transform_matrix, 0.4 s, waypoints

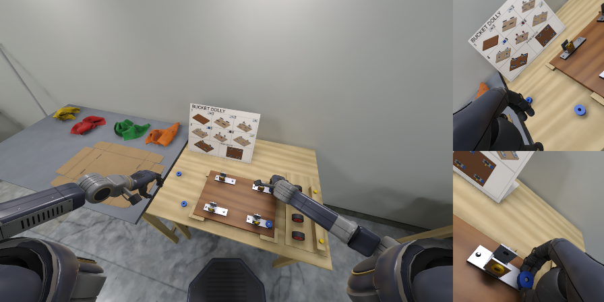R 472 -232 44, 0 0 -100, 95 -30 0, 18, tips 9 30 124, 25 63 125, 6 65 125, -10 41 58, -21 40 53. L 410 310 162, 1 0 -100, -91 42 -1, 42, tips 15 -18 124, 24 -75 126, 6 -76 125, -10 -40 66, -22 -39 59. Base. Head 0 49. Camera 110 1 757, 66 0 -75, 0 -100 0
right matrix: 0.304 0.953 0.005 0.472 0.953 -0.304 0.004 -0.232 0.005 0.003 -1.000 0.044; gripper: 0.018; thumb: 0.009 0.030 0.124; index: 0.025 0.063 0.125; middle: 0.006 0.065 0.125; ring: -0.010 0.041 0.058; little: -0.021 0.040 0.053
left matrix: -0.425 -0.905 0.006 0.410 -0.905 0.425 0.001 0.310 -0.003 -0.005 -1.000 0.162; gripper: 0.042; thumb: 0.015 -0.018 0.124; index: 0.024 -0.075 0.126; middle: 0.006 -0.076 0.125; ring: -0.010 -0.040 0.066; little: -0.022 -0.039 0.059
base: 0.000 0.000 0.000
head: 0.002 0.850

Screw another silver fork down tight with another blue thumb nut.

right matrix: 0.575 0.818 0.003 0.474 0.818 -0.575 -0.002 -0.232 0.000 0.004 -1.000 0.043; gripper: 0.003; thumb: 0.023 0.064 0.109; index: 0.022 0.048 0.120; middle: 0.005 0.048 0.118; ring: -0.010 0.041 0.057; little: -0.021 0.041 0.052
left matrix: -0.425 -0.905 0.006 0.410 -0.905 0.425 0.000 0.310 -0.003 -0.005 -1.000 0.162; thumb: 0.016 -0.018 0.124; index: 0.024 -0.076 0.126
head: 0.000 0.849
